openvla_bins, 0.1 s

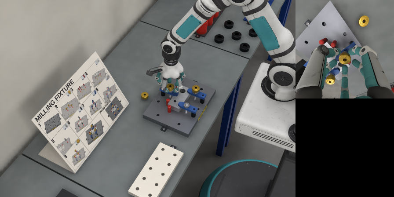R 100 -57 1876, 2 65 76, 53 -65 54, 44, tips 0 -30 146, 28 -9 146, 18 24 146, -17 24 146, -29 -9 147. Base. Camera 1497, -2 -65 -76

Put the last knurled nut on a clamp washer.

126 123 123 128 116 114 72 128 128 128 128 128 128 128 128 128 127 128 128 128 128 128 128 128 128
